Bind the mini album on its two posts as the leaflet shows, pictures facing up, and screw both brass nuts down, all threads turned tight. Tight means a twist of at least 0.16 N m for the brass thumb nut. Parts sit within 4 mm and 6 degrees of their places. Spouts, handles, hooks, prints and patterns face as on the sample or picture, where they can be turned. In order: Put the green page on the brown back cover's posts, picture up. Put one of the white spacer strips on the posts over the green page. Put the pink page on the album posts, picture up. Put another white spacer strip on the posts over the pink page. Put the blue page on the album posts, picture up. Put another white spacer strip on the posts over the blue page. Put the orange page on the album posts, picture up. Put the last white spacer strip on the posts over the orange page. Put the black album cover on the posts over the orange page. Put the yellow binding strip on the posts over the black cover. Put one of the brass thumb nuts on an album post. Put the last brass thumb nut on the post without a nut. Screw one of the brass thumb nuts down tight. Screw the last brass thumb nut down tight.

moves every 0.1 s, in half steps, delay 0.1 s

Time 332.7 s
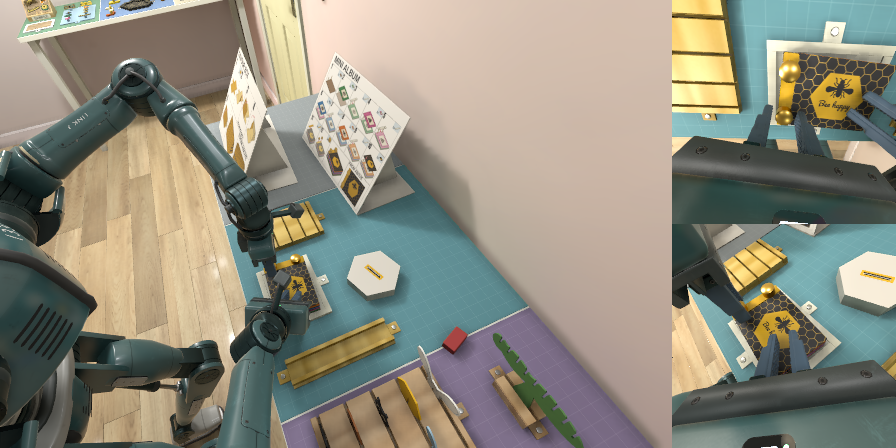C549 R465667347510564577599500487015e465599238 L450668366500600500530500405032e400581413

L499502499500394503500e505480486
L500502500499394501500
L501500501500394500500
L500500500499396501500
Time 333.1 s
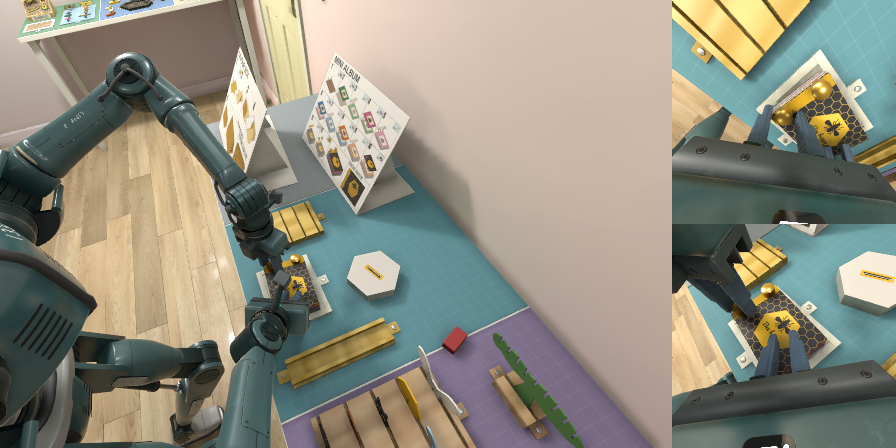C549 R465667347510564577599500487015e465599238 L450668367500600500588500453032e401577411

L500500500499396501500
L500502500500404500500
L500502500501418501500
L501500499499442501500
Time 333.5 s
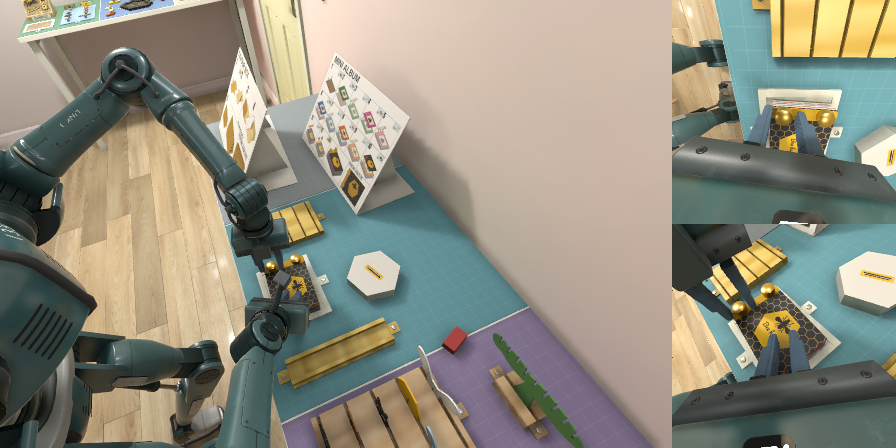C549 R465667347510564577599500487015e465599238 L450668367500600500597500525032e401574408

hold
L501500501500494500500
hold
hold
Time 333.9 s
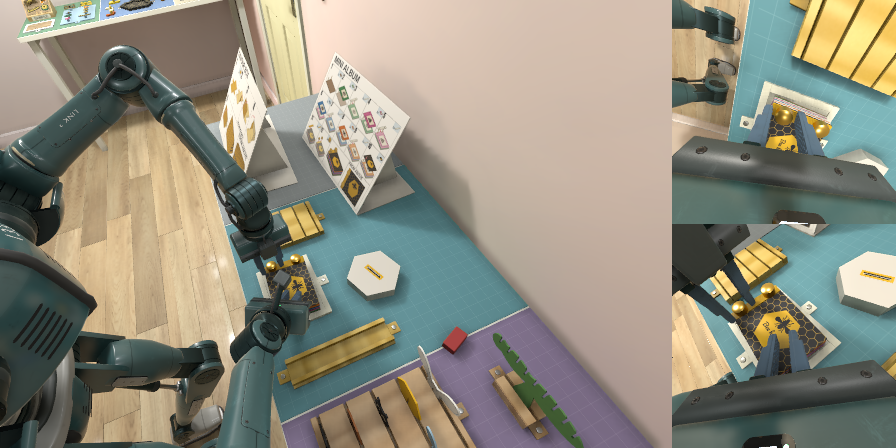C549 R465667347510564577599500487015e465599238 L450668366500600500587500549032e402573407

L500500500500500500486
hold
hold
L501500501
